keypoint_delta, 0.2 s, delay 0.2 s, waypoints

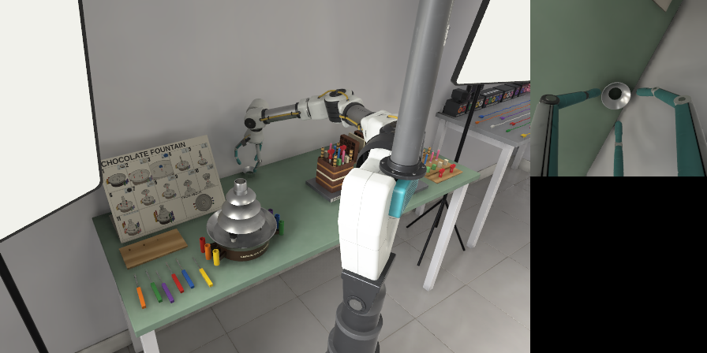R -62 846 1488, -13 97 21, -46 -24 86, 79, tips 0 -46 199, 40 23 199, -40 23 199. Base. Camera 907, 0 52 85, 100 -1 0

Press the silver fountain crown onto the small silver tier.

R499508501502501495498499503t500500500i500500500m500501500 B500499500
